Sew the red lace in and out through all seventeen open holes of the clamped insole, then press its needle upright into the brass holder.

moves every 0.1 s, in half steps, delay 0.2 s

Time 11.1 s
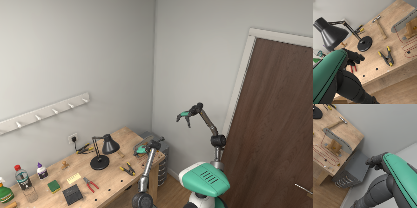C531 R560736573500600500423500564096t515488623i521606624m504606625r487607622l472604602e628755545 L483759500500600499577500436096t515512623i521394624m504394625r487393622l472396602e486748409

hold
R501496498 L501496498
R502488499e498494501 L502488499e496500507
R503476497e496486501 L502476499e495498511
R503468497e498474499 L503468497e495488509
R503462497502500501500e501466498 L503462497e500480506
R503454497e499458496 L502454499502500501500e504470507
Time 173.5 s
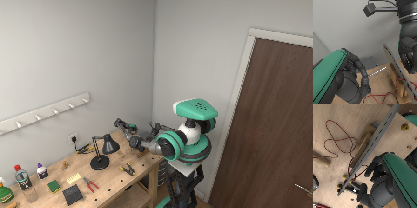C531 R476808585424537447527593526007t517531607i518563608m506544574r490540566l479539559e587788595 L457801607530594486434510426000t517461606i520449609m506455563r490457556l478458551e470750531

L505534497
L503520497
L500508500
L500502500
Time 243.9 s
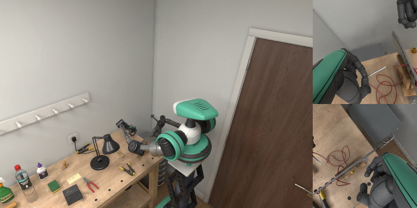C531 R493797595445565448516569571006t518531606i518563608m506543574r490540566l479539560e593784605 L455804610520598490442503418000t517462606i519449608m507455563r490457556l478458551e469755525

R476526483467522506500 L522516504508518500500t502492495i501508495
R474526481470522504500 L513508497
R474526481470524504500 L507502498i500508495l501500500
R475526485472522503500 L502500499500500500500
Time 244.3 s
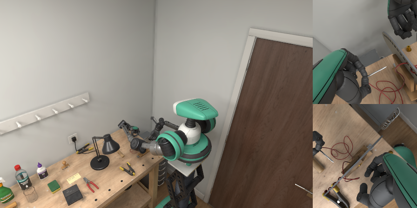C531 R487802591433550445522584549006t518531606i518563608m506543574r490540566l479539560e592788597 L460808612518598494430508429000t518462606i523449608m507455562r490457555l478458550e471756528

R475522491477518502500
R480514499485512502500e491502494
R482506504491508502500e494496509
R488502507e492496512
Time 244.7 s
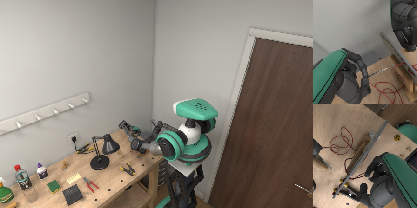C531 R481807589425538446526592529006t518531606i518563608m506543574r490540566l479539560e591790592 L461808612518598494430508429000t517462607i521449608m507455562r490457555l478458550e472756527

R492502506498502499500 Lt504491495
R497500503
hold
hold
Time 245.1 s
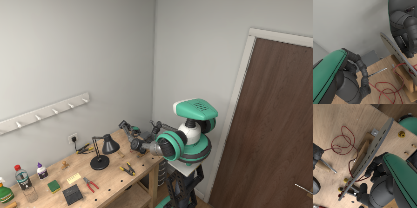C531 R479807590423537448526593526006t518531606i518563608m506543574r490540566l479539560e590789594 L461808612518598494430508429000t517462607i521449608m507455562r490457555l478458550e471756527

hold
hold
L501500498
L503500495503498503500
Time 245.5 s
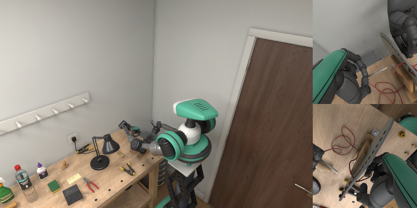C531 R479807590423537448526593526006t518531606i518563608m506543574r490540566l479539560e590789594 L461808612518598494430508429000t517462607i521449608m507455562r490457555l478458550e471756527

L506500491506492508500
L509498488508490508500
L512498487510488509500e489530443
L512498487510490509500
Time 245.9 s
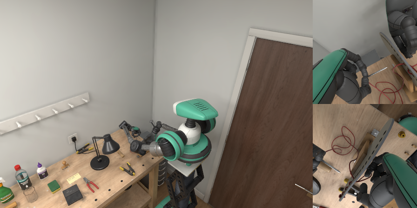C531 R479807590423537448526593526006t518531606i518563608m506543574r490540566l479539560e590789594 L462808611514599497432508427000t517462607i521449608m507455562r490457555l478458550e470761521

L511500491508492508500
L507500496505494505500
L502500499
hold
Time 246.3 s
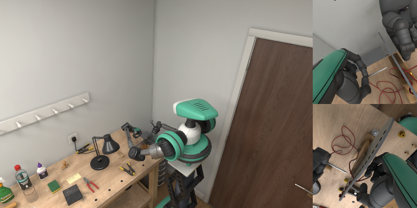C531 R479807590423537448526593526006t518531606i518563608m506543574r490540566l479539560e590789594 L464808609508600504436508423000t517462607i521449608m507455562r490457555l478458550e469765512

hold
L502498499
L503498497501502498500
R500500500502498501500 L506500493
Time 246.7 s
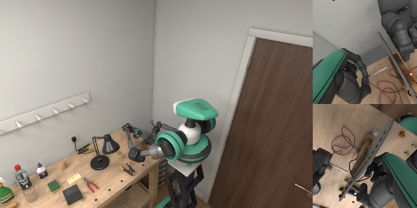C531 R479807590423537448527593526006t518531606i518563608m506543574r490540566l479539560e590789594 L464808609508600504437508423000t517462607i521449608m507455562r490457555l478458550e469765512

L508500492498502499500
L511500491498502499500
L511500489
L514500487
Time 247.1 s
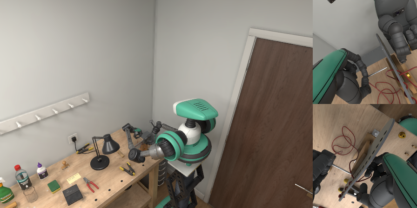C531 R479807590423537447526593527006t518531606i518563608m506543574r490540566l479539560e590789594 L465808607509600504436508424000t517462607i521449608m507455562r490457555l478458550e469766511

L514498485500502500500
L517498484
L519498482
L522500479
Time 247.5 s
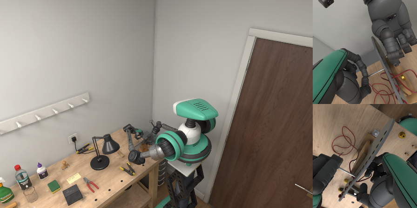C531 R479807590423537447526593527006t518531606i518563608m506543574r490540566l479539560e590789594 L468808605509600504435508424000t517462607i521449608m507455562r490457555l478458550e469767508

L522500479
L517500482
L514500487
L506500491
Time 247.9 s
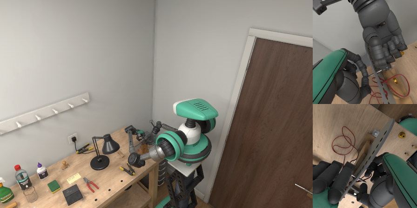C531 R479807590423537447526593527006t518531606i518563608m506543574r490540566l479539560e590789594 L473808600509600504435509424000t517462607i521449608m507455562r490457555l478458550e469770502

hold
hold
hold
Rt500502501i500497500
Rt500505500i501495500
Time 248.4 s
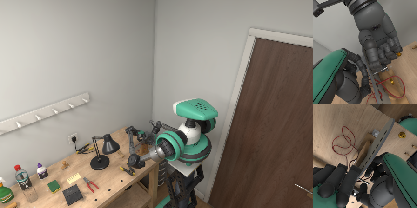C531 R479807590423537447526593527006t518531606i518563608m506543574r490540566l479539560e590789594 L474808599509600503435509424000t517462607i521449608m507455562r490457555l478458550e469770501

Ri501495500
Rt500503500i501495500
Ri500495500
Rt500501500i500495500
Rt500502500i501495500
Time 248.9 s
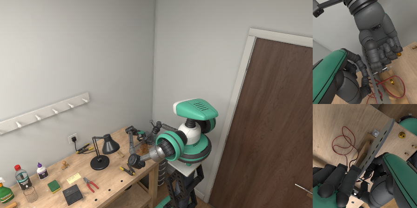C531 R479807590423537447526593527000t518536606i519556608m506543574r490540566l479539560e590789594 L474808599509600503435509424000t517462607i521449608m507455562r490457555l478458550e469770501

Rt500503500
Rt500499500i500499499
Rt500503498i500496497m500500499r500500499l500500499
Rm500500498r500501498l500501498
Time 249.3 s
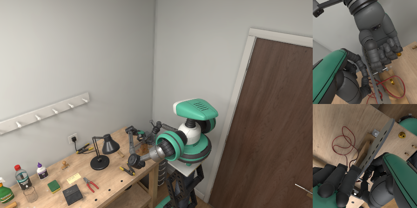C531 R479807590423537447526593527000t518537607i520552609m506543574r490540566l479539560e590789594 L474808599509600503435509424000t517462607i521449608m507455562r490457555l478458550e469770501

Rt501504498i501496498
Rm500500498r500500498
Rt501505498i501496498r500500498l500500499 Lt503493496i499506496
Rm500500498l500500498 L502500501t501498499i500502499
Lt500501500i501500500
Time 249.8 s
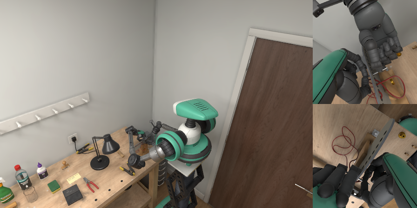C531 R479807590423537447526593527000t518538606i520551608m506543571r490540564l479540558e590789594 L474808599509600503435509425000t517462607i521449608m507455562r490457555l478458550e469770501

Rt500505497i501495497r500500499 Lt499501500i501499500
Rt500506497i501494496m500500499 Lt499502500i500498500
Lt500503500i501497500
Rt500507496i500492495m500501499r500501499l501500499 Lt500506501i501493500m500501502r500501502l500501501
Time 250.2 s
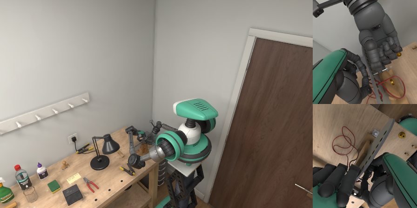C531 R479807590423537447526593527000t518538606i520551608m506543570r490541562l478540556e590789594 L474808599509600503435509425000t518463607i520448609m507455562r490457555l478458550e469770501

Lt500508501i499490500m500501506l500501503
Rt500509495i499491494m500500499r500501498 Lt500504500r500501505l501502506
Lt500500499i498496499m499500506l500501504
Rt501510495i497490492m500500498l500501499 Lt500498499i498499499m499500506r500501506
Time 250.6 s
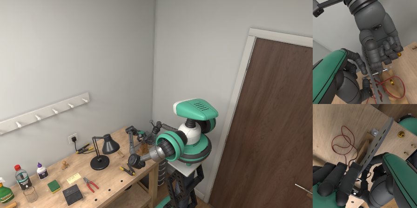C531 R479808590424537447527593527000t519538606i525551609m506544569r490541561l479540555e590789594 L474808599509600504435509424008t517470607i520439609m507456566r490458557l478459552e469770501

Lr500501505l500500502
Rt503511494i500489492r500500499l500501499 L500496500m500500503r500502503
L498490499r500500502
R501498498t503513493i502488492m500500499r500500499l500500499 L494484500500498500500m500500501l500500502
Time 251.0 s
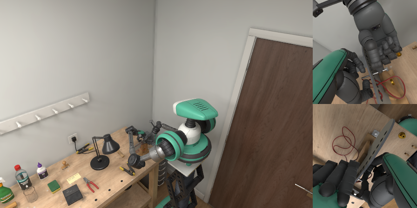C531 R479807590424537447526593527000t517538606i520551608m507544567r490542560l479541554e589789594 L474808599509600503435508424008t517469606i518437608m506456573r490460564l478460557e469770501

R506500493 L486476498498492499500
R514500487t504514492i503487490m500500499r499501499l500500499 L479468492496486499500
R522498481502498501500 L471466486492480498500l501501501
R529494479506494500500t504515491i503486489m500501499r500501499 L464468480490472497500
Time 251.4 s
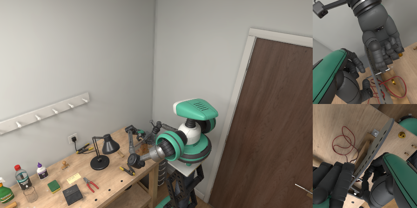C531 R480807589423537447526593527000t516538606i519551609m507544566r490542559l478541553e591790593 L472805599509600503438508422007t517469606i518437608m506456574r490459566l478460559e468769500

R528490487513488499500 L461470475488466497500
R528488497518482501500t505516490i504485488m500500498r500500498l500501499 L460472473486464498500
R525484509524478502500 L458472472487464501500
R523484515526474503500 L458472472487462501500
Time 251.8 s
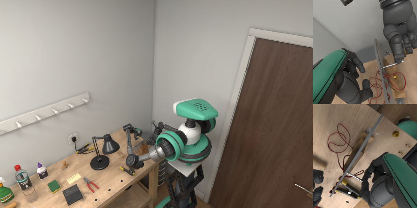C531 R485806586427540445524591534000t517539606i519551609m507545565r490543558l478541552e595790594 L465798594511599498455503411007t517469606i518437608m506456574r490459566l479461559e465766495

R522482516526470505500 L460472473487462501500
R521480516525468507500 L462472471489462501500
R522482516525470509500 L474472466489462501500
R522482516524470511500 L486474461488462499500
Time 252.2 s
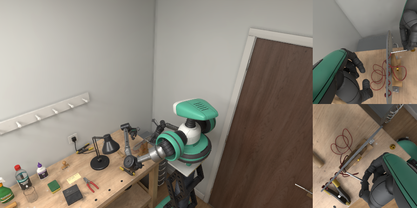C531 R490804588435548441515584552000t517539606i519551609m507544563r490542556l478542552e598787599 L457793589512599492478495403007t517469606i518437608m506456574r490459566l479461559e463764491

R523482515526470511500 L501472457488464499500
R521482514526470511500 L510474455488464497500
R521482514526472511500 L516476457489464495500e493484463
R523482515526472511500 L519478462488464492500
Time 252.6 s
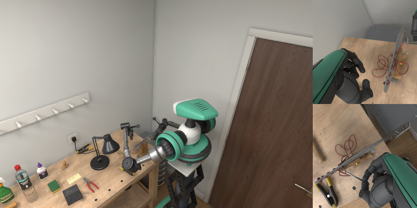C531 R495800592446556437494572569000t517539606i519551609m507544563r490542556l478542552e605783607 L454787580515598488508487401007t517469606i518437608m506456574r490459566l479461559e461761482

R521482516528474510500 L525484476488464492500
R517480515529476508500 L534492490486464490500
R509478513529478508500 L542502507486466490500
R501478513531478506500e501478527 L547508519486466490500
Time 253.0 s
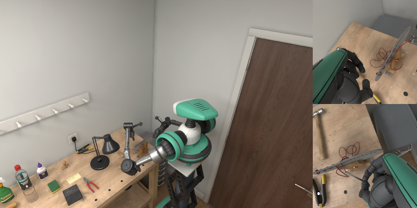C531 R499797595453563439477558578000t517539606i519551609m507544563r490542556l478542552e609780610 L458783573522596485529479407007t517469606i518437608m506456574r490459566l479461559e460759478

R491474512532480503500e484480527 L550510524486466490500
R485472510533482501500 L547510525486466492500
R481472509535482499500 L544510522486468492500
R479474507536484497500 L540510519487472494500
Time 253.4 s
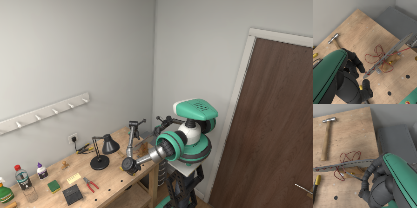C531 R500793598459575448462538584000t517539606i519551609m507544563r490542556l478542552e610776616 L467784576533593483549468419007t517469606i518437608m506456574r490459566l479461559e461762485

R480474505536484497500 L531508515491478495500
R481476503536484497500 L520504510494486498500
R478482496535482495500 L509502505
R476488487535482493500
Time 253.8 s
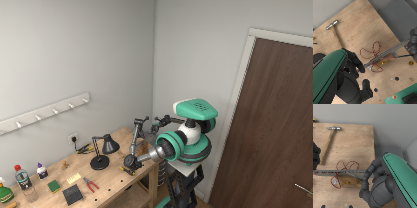C531 R496788600466587464452517586000t517539606i519551609m507544563r490542556l478542552e602773619 L476786580540590482563459434007t517469606i518437608m506456574r490459566l479461559e463764493

R477492479535482495500
R478496475534482497500
R478498473530482498500
R481500478526482497500t506517490m500501499r500501499l500500499
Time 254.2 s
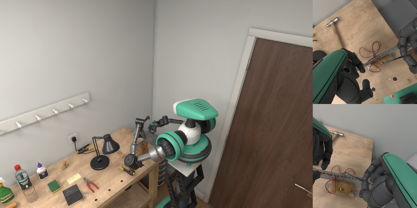C531 R491785598473595485440495580000t517539606i519551609m507544563r490542556l478542552e591771621 L477786581541590482564458436007t517469606i518437608m506456574r490459566l479461559e464764495

R486500484519486499500
R491500489513490499500
hold
hold
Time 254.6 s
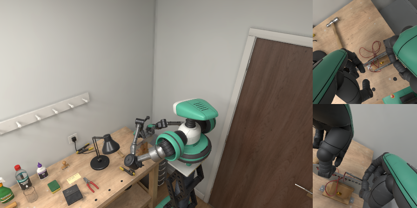C531 R488785595476597498432484572000t517539606i519551609m507545563r490543556l478542551e587770621 L477786581541590482564458436007t517469606i518437608m506456574r490459566l479461559e464764495

hold
L503500503
L507500506501500498500
L513500514503500497500
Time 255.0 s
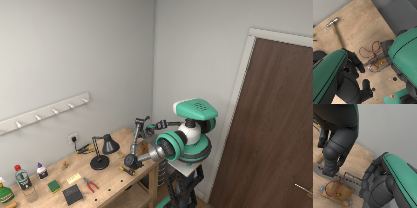C531 R488785594476597500430483570000t517539606i519551609m507545562r490543556l478542551e586770621 L477786581541590482564458436007t517469606i518437608m506456574r490459566l479461559e464764495

L518500519503500497500
L521500522503502497500
L518500519
L511500511
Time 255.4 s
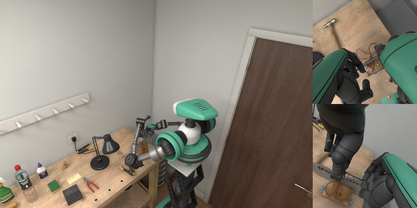C531 R488785594476597500430483570000t517539606i519551609m507545562r490543556l478542551e586770621 L481786584543589484563458435007t517469606i518437608m506456574r490459566l479461559e465765498

L507500506501500498500
hold
hold
hold
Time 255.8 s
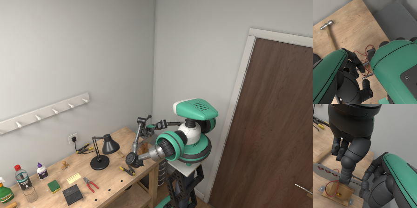C531 R488785594476597500430483570000t517539606i519551609m507545562r490543556l478542551e586770621 L482786586544588484562457435007t517469606i518437608m506456574r490459566l479461559e465766499

Lt500495500i500505500
hold
Li500505500
Li501505500
Lt500499500i501505500
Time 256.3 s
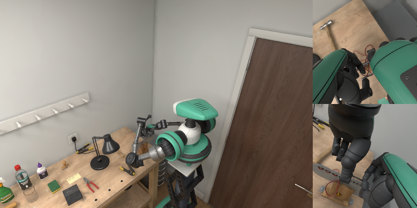C531 R488785594476597500430483570000t517539606i519551609m507545562r490543556l478542551e586770621 L482787586544588484562457435001t517465606i518441608m506456574r490459566l479461559e465766499

Lt500499500i501505500
Lt500498500i500504499
Lt500497500
Lt500499499i500503499
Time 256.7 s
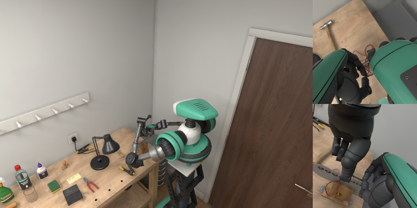C531 R488785594476597500430483570000t517539606i519551609m507545562r490543556l478542551e586770621 L482787586544588484562457435000t517463606i519446608m506456574r490459566l479461559e465766499

Lt501497498i501504498m500500499r500500499l500500499
Li501505498m500500498r500500498l500500498
Lm500500498
Lt500496498m500500498r500500498l500499498
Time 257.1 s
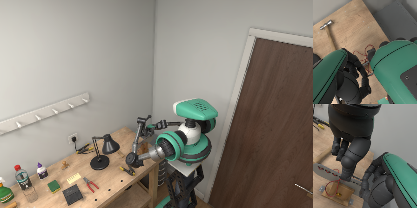C531 R488785594476597500430483570000t517539606i519551609m507545562r490543556l478542551e586770621 L482787586544588484562457435000t518462606i519448608m506456573r490459566l479461559e465766499

Rt503509495i502492494
Rt500501500i500499500 Lt500495498i501505497m500500499r500500498
Rt500499500i500501500 Lt500494497m500500498
Rt500498500i500502500 Lt500493497i501506496l500500499
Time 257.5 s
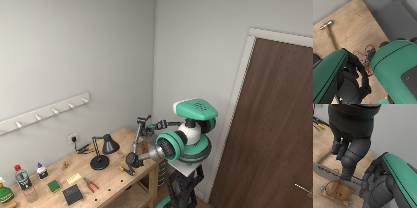C531 R488785594476597500430483570000t517538606i519551609m507545562r490543556l478542551e586770621 L482786586544588484562457435000t518462606i519449608m506456571r490460563l479460557e465766499

Rt500497500i499503500
Rt500497500 Lt500492496i501508495m500500499r500499499
Rt501492501i499510500m500500502r500498504l501499503
Ri499509499m500498507r500499503 Lt501491495i501509494m500500499r499499498l501500499
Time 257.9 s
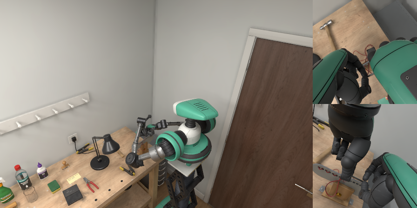C531 R488785594476597500430483570000t517536607i519554609m507545562r490543556l478542551e586770621 L482787586544588484562457435000t517462606i519449608m506456569r490460562l478460556e465766499

Rt501496500m500499508r500498507l501498506
Rt500501499m500499507r500500504l500499504 Lt502490494i500510493m500500498l500499498
Rm500500505r500500504l500500503
Rm500500502r500500502l500500502 Lt503489493i503511492r500500499
